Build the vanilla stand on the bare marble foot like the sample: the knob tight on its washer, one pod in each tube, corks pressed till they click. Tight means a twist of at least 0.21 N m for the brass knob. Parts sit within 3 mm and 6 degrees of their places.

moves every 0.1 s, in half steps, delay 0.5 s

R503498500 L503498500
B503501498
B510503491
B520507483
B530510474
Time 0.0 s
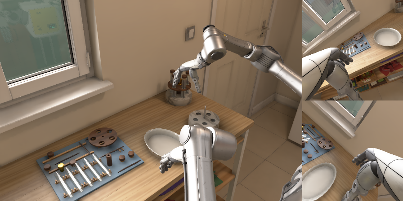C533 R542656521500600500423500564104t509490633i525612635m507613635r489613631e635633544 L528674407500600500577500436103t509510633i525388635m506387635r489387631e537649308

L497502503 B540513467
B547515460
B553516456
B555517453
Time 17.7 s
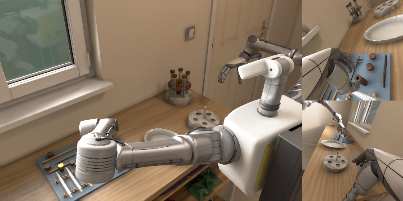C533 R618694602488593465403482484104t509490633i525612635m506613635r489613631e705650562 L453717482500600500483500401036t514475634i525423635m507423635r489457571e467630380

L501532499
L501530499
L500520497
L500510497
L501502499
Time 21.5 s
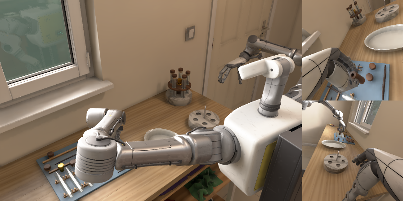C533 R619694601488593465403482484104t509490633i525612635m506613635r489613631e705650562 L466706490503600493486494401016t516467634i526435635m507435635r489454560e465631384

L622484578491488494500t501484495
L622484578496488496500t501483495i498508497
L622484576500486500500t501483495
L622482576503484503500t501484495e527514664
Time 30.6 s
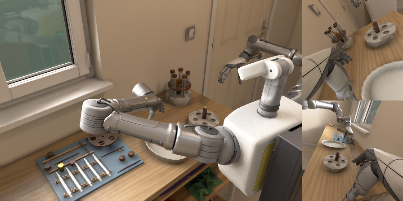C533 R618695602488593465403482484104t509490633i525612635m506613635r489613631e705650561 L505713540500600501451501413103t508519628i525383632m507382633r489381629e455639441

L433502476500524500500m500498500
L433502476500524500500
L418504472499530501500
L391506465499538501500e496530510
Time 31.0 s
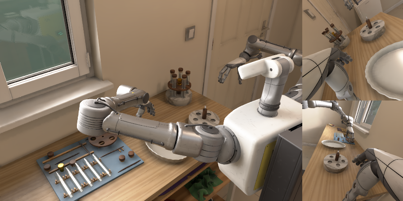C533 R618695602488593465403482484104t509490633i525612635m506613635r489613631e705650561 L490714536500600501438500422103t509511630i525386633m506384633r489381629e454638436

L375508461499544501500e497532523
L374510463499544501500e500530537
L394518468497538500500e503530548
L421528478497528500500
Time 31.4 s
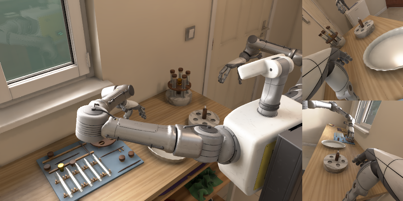C533 R618694602488593465403482484104t509490633i525612635m506613635r489613631e705650561 L476715532500600501424500435103t508515630i525382632m507382633r489381629e453642433

L452534486499516501500
L477530495
L494518497499502504500
L500506500
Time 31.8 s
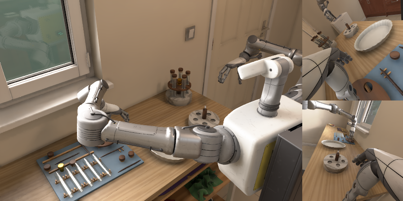C533 R618694602488593465403482484104t509490633i525612635m506613635r489613631e705650561 L449718524501600501408502462103t508515630i525382632m507382633r489381629e453648437

hold
hold
hold
hold
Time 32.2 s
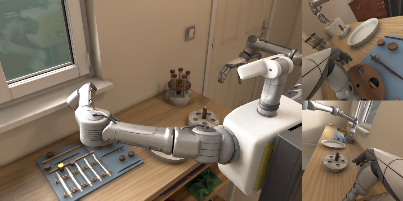C533 R618694601488593465403482484104t509490633i525612635m506613635r489613631e705650561 L445723523500600500406500466103t508515630i525382632m507382633r489381629e453652441

hold
L504498499
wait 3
L500504497
L500512497
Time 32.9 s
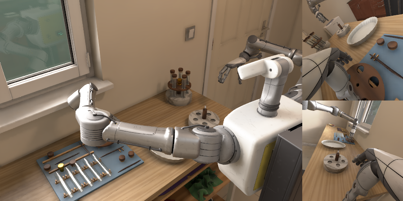C533 R618694602488593465403482484104t509490633i525612635m506613635r489613631e705650561 L445723523500600500406500466103t508515630i525382632m507382633r489381629e453652441

L501524499
L501530499
L500526497
L500516497500498500500
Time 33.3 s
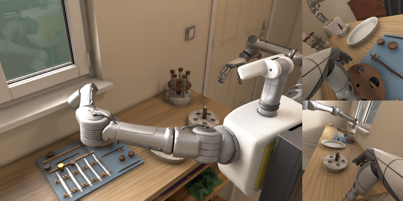C533 R618694602488593465403482484104t509490633i525612635m506613635r489613631e705650561 L445724523500600500406500466103t508515630i525382632m507382633r489381629e453652441

L501506499
hold
hold
Lt500498501i500503502m500502501r500502501
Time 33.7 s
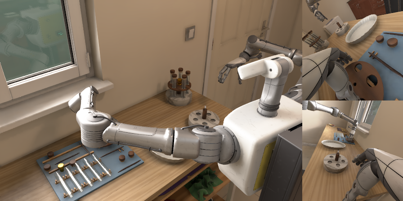C533 R618694602488593465403482484104t509490633i525612635m506613635r489613631e705650561 L445729523500600500406500466103t508515630i525382632m507382633r489381629e453655442

Lt501495503i500506503m500505503r500505503
Li500507503
Lt501495502i500507502m500505502r500505502
Lt500499500i500503500m500506500r500506500
Lt500495501i500501500m500502500r500506500
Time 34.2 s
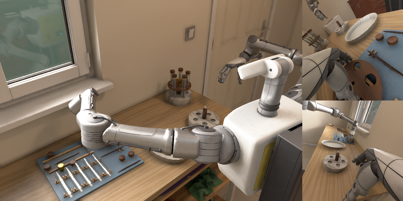C533 R618694602488593465403482484104t509490633i525612635m506613635r489613631e705650561 L445730524500600500406500466103t508515631i525382633m507383633r489382629e453656442

Lt500486503i499504501m500503500
Lt500476505i499509503m500504501
Lt500476504i499512503m500507501r500504501
Lt500475504i499515503m500510501
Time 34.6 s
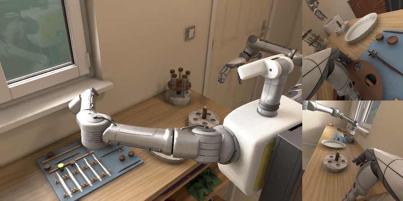C533 R618694602488593465403482484104t509490633i525612635m506613635r489613631e705650561 L445730524500600500406500466103t509512632i525389635m506387635r489387631e453656442

Lt500475504
Lt500475504i499514503
Lt500474504i499513503
Lt500474504
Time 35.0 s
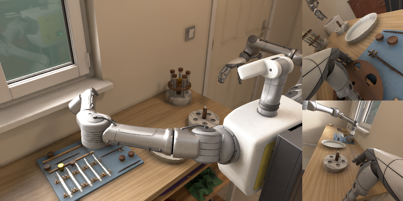C533 R618694602488593465403482484104t509490633i525612635m506613635r489613631e705650561 L445730524500600500406500466103t509509633i525389635m506387635r489390631e453656442

L500496497t500474504
L503484497t500474504
L510448499t500474504
L527414501t500474504e500456492
L569414512500502500500t499474504e501452496
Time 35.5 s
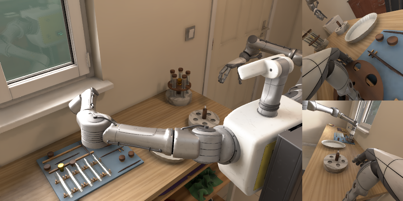C533 R618694602488593465403482484104t509490633i525612635m506613635r489613631e705650561 L445730524500600500406500466103t509510633i525390636m506389636r489391631e453656442

L612440526t499474504e504464499
L635462534500504500500t499474504e504478513
L637470537t499474503e506482525
L639472536t499474503e509480534
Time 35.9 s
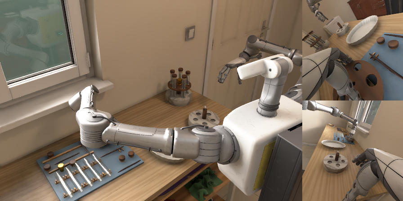C533 R618694602488593465403482484104t509490633i525612635m506613635r489613631e705650561 L447721524500600500406500466103t509510633i525391636m506389636r489391631e453651440

L640472537500502497500t499475503i499513502e512484545
L639470536501504499500t499475503e513488552
L640472537501504499500t499474504i499512502e517486562
L639472536t499474504e522484566
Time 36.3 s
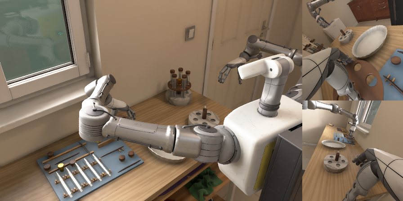C533 R618694602488593465403482484104t509490633i525612635m506613635r489613631e705650561 L471711530499600500405499468103t509510633i525391636m506389636r489391631e454644441

L637472537500502497500t499474504e529482576
L637472537501504499500t499474504e535482582
L640470537501504499500t499474504e542480586
L639472536t498474504e549480587
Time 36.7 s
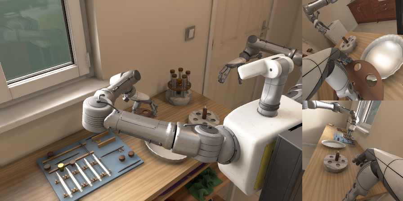C533 R618694602488593465403482484104t509490633i525612635m506613635r489613631e705650561 L500706538499600499405499470103t509510633i525391636m506389636r489391631e457640450

L639472536501502499500t498475504e557480590
L637470537501504499500t498475504e566480593
L636470536t498475504e571476587
L633474536t498475504e578480586
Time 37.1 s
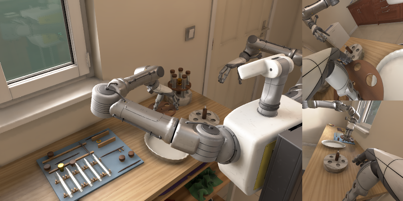C533 R618695602488593465403482484104t509490633i525612635m506613635r489613631e705650561 L532699547499600499404499472103t509510633i525391636m506389636r489391631e464635466

L628482533501502499500t498475503e581486580
L609502529t498475503e574500570
L585524522501502499500t498475503e560514556
L548542511t498475504e536526538
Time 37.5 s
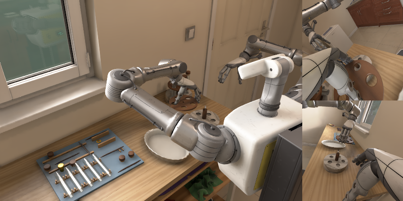C533 R618695602488593465403482484104t509490633i525612635m506613635r489613631e705650561 L559694554499600499404499474103t509510633i525391636m506389636r489391631e477629483

L518550504t498475504e516528521
L501544499t498474504e503528511
L499528499t498475503e501520507
L499512496t498475503e503510506
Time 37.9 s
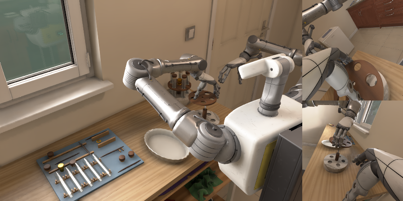C533 R619695602488593465403482484104t509490633i525612635m506613635r489613631e705650561 L579695560499600498403499475103t509510633i525391636m506389636r489391631e491628497

L500504497t497475503
Lt497475503
Lt497475504
Lt497475503
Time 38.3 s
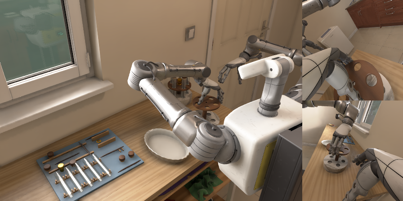C533 R618694602488593465403482484104t509490633i525612635m506613635r489613631e705650561 L581704561500600499403499475103t509510633i525391636m506389636r489391631e493632500

Lt497475503
L499498496t497475503
L497498497t497475503
Lt497475503
Lt497475503
Lt497475503
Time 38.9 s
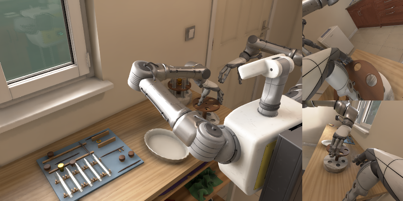C533 R618695602488593465403482484104t509490633i525612635m506613635r489613631e705650561 L581704561500600499403499475103t509510633i525391636m506389636r489391631e493632500

Lt497475503
L499500496t497475503
L497504497503500500500t496475503
L497506497t496475503
L499506496t496475503r501504501
L500504497501500501500t496475503
L500506497t496475503
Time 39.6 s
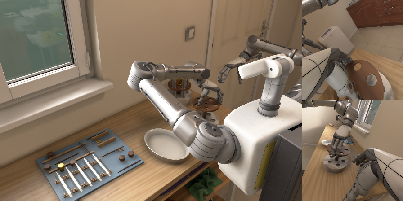C533 R618695602488593465403482484104t509490633i525612635m506613635r489613631e705650561 L581704561500600499403499475103t509510633i525391636m506389636r489391631e493632500

L500506497t496475503r500503500
L499508496t496475503
L499514496t496475503
L500522497t496475503r500504501
